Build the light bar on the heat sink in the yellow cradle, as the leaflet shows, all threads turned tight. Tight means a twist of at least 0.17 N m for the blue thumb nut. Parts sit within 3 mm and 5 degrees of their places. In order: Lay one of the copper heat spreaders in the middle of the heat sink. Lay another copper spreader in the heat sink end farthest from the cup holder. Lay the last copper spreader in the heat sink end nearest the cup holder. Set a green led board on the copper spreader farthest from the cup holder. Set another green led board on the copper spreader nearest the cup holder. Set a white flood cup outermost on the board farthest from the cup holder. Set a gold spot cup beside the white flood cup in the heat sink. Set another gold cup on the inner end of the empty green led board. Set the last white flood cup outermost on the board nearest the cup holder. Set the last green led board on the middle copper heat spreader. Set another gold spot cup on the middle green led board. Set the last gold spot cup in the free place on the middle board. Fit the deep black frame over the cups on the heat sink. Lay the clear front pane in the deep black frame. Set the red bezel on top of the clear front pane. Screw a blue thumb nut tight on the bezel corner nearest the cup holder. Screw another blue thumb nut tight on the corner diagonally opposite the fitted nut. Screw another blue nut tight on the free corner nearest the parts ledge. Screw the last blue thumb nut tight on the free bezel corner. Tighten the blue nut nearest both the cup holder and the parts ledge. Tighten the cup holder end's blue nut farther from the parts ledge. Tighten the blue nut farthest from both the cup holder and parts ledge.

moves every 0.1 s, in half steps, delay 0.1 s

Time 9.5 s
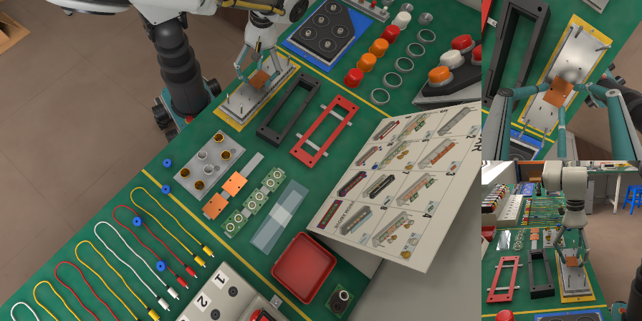C569 R512663381500600500424500565055t500464700i528517700m471517700e457545328

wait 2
R500504503
R499508501
R497510503
R499508501499500499500
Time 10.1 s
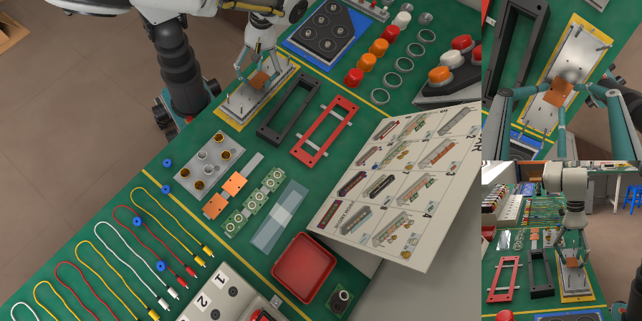C569 R512664381500600500424500565055t500464700i528517700m471517700e457546328

R500508503
R500506503
R500504503
hold
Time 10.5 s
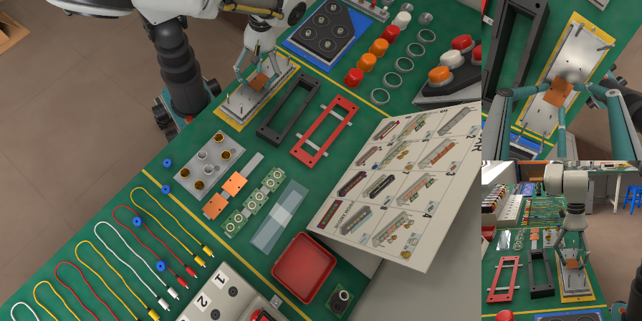C569 R511666381500600500424501565055t500464700i528517700m471517700e457546328

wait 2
R500500503t500504499i499497499m501497499
Rt500501500i500500501m500500501
Rt500499500i501500500m499500500
R501500501t500499500i502501500m498501500
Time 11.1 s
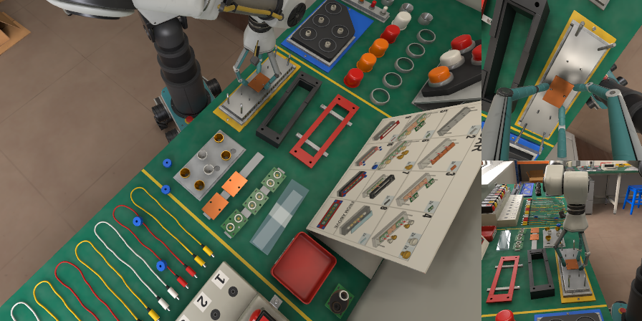C569 R511666381501600500424501565057t500463700i528518700m471517700e457546328

Rt500498500i503501500m497501500
Rt500497500i503502500m496502500
Rt500495500i508504500m492504500
Rt500497500i509504500m492504500
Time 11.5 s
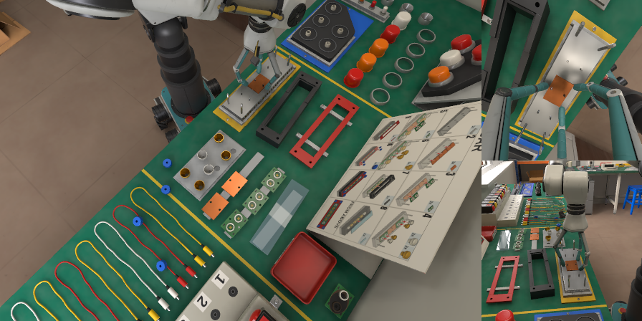C569 R512666381501600500424501565063t500460700i531519699m468519699e458547328

Rt500499500i508504500m493504500
R500490503i506502500
R500472503i503501500
R500444497t500498500
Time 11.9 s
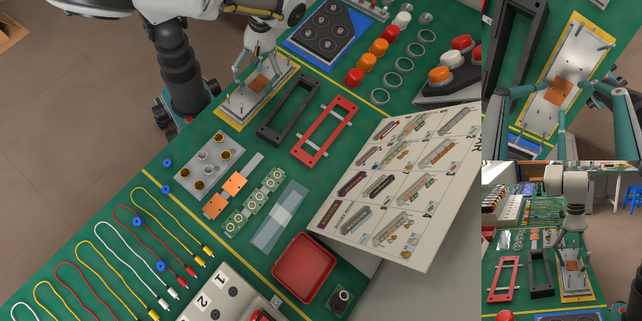C569 R511665381501600500424501565075t500459700i540523699m461522699e457546328

R497416489i499499500m501500500
R488414461i498499500m501499500
R480436423
R473466387
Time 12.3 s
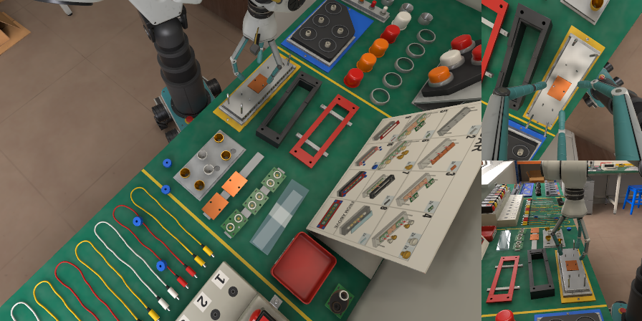C569 R510652375501600500424501565075t500457700i538522699m462522699e448540324

R469486368
R468494363
R467498365
R468498366499500501500e414518459
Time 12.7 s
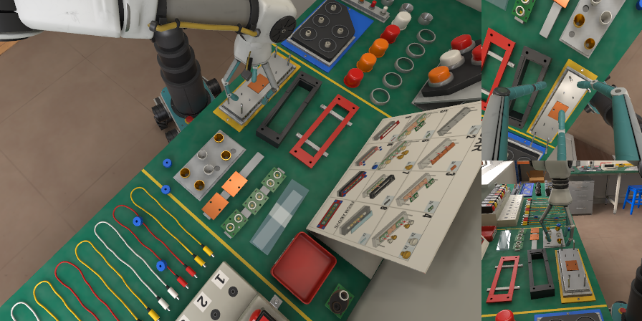C569 R504651349501600500424500565074t500457700i538522699m462522699e432543314

R468498366
R469498365
R468502366
R468508366
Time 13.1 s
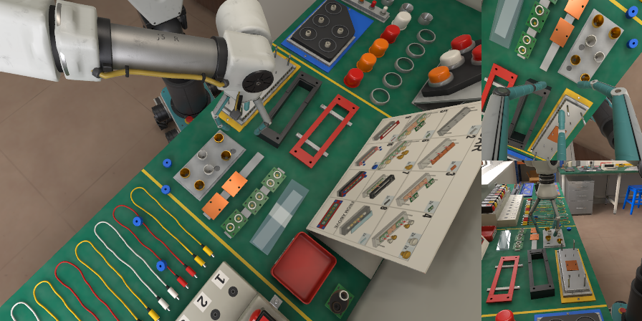C569 R499651326501600500424500565074t500457700i538522699m462522699e418547308

R468518366
R470532376
R474552392
R480562420
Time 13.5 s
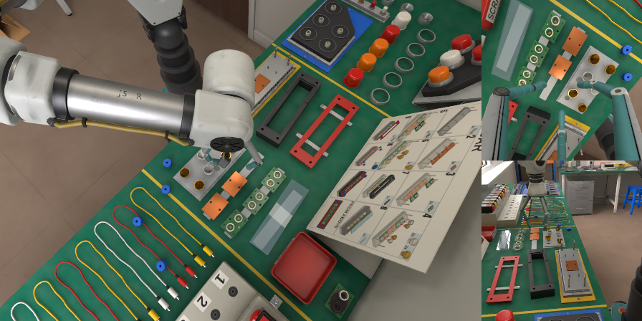C569 R494657305500600500424500565074t500457700i538522699m462522699e410554304

R488562452e497534489
R497546480e504524493
R500530497
hold
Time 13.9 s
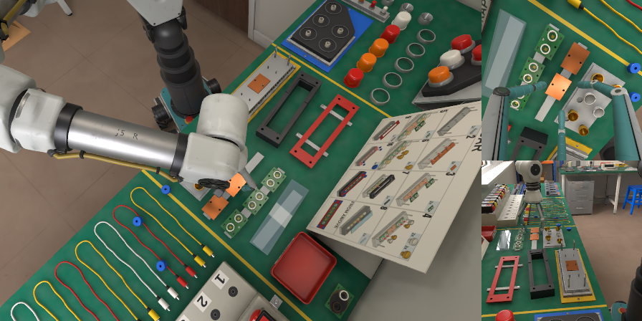C569 R493665301500600500424500565074t500457700i538522699m462522699e410559302

R500504503
R500498503
hold
hold
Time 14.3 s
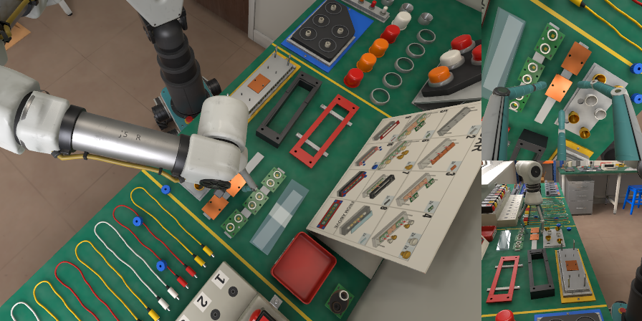C569 R493666301500600500424501565074t500457700i538522699m462522699e410559302

R500510503
R500522503
R500534503
R501534501t500503500i498499500m503499500
R500526503t500509500i493496500m507496500
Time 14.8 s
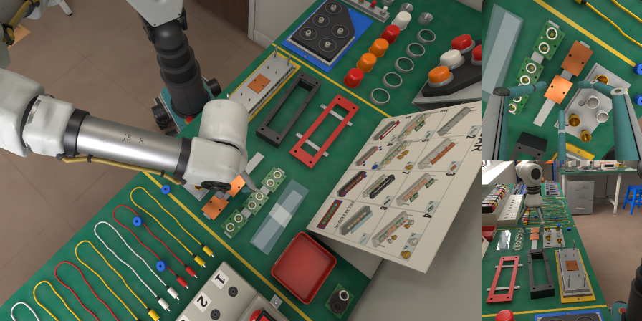C569 R493670301500600500424500565074t500457700i538522699m462522699e411562302

R500516503t500512500i490494500m510494500
Rt500512500i490494500m510494500
Rt500501500i499500500m501500500
Rt500505498i497496499m503496499
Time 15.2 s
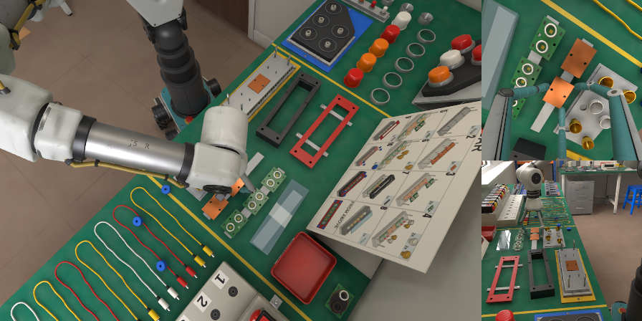C569 R493673301500600500424501565058t500465700i530519700m470519700e411563301

Rt500506498i496495499m504495499
Rt500508498i495494498m505494498
Ri496494499m504494499
hold
Ri498494499m502494499
R501488501
R501472501
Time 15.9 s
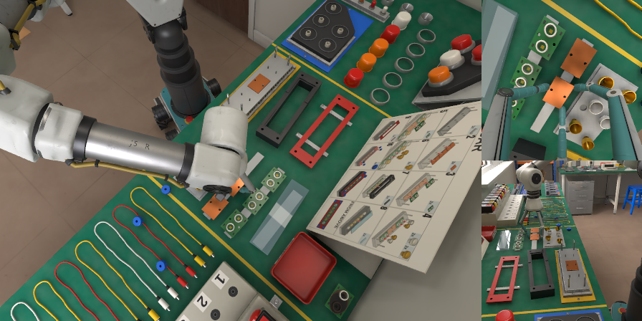C569 R492673301500600500424500565055t500465699i529517699m472518699e411563301

R503446508
R506420523
R514408546e500448517
R524410573
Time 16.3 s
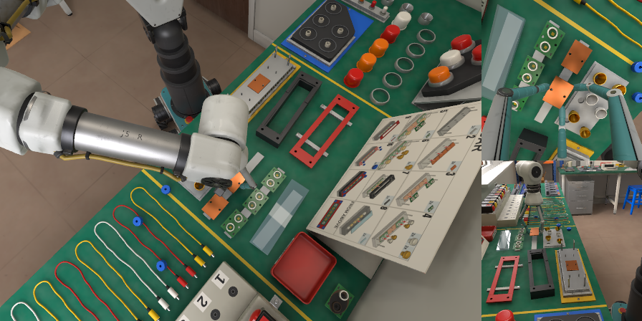C569 R494660305501600499424501565055t500465699i529517699m472517699e410557303

R533426598
R539446615
R540466625
R542480629
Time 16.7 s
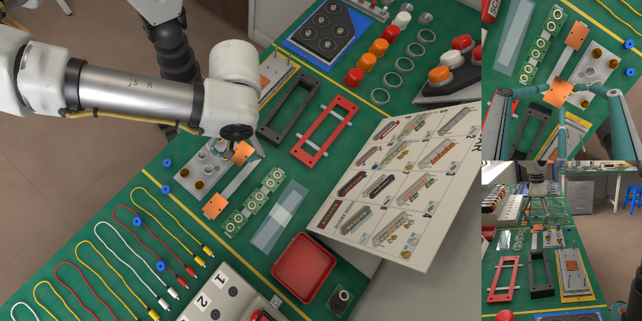C569 R500651323500600499424501565055t500465699i529517699m472517699e416549307

R540490631
R542494629
R542498629e577482533
R542498629e583480541
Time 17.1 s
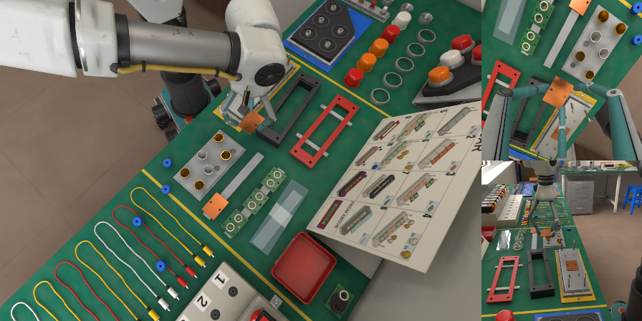C569 R506651342500600499424501565055t500465699i529517699m472517699e429545312

R540498631
R540498631
R540498631
R540498631
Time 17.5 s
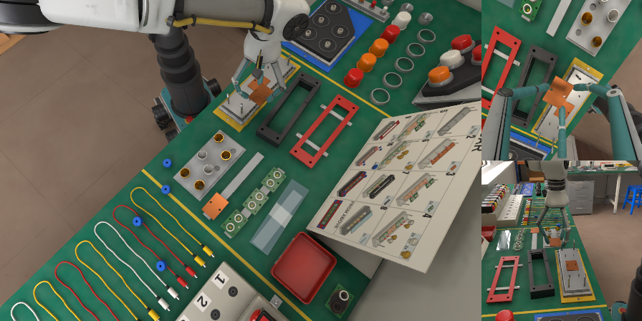C569 R513651364500600499424501565055t500465699i529517699m472517699e444542321

R542500629
R542504629
R537518617
R530544596
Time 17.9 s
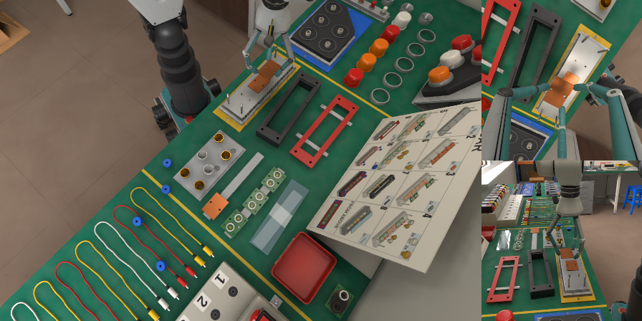C569 R520652385500600499424500565055t500465699i529517699m472517699e459542332

R521558565
R509562534
R503546514
R500530503
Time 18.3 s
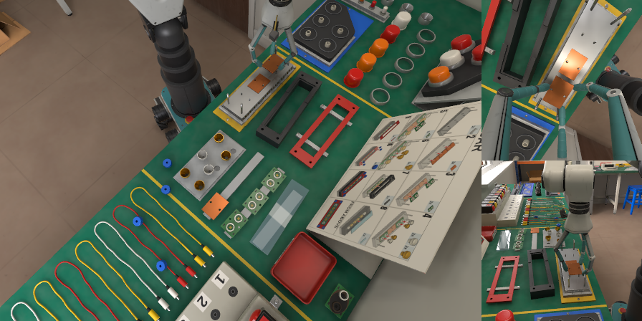C569 R522662393500600499424500565055t500465699i529517699m472517699e467547338

hold
hold
R499500501
hold
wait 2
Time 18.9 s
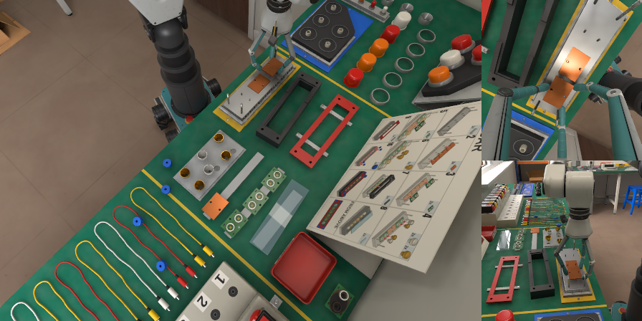C569 R522664393500600500424500565055t500465699i529517699m472517699e468548338

hold
R499498501
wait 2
R499502501
R499506501
R499508501
R499508501
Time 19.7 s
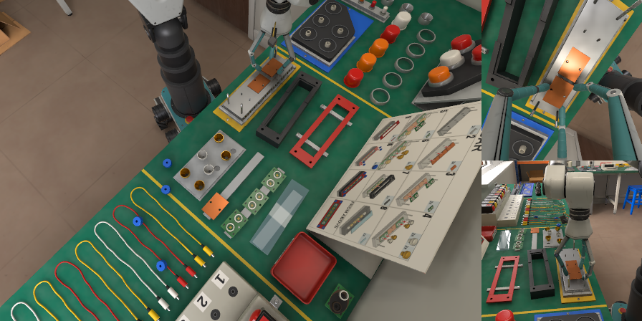C569 R522665393500600500424500565055t500465699i529517699m472517699e468548337

R499508501
R499508501
hold
Ri495496499m505496499
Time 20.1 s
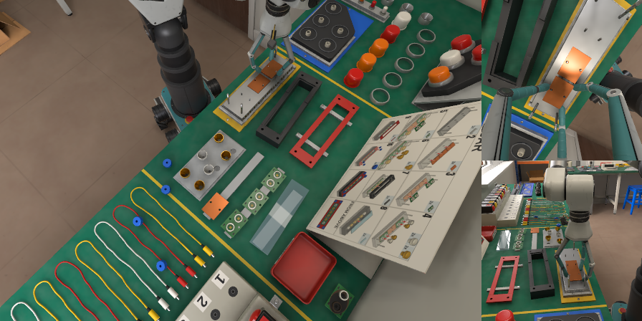C569 R522666393500600500424500565055t500465699i528517699m471517699e469549337

hold
hold
R500500503t500504500i498498500m502498500
Rt500499500i501499500m499500500
R500502503i502500500m498500500
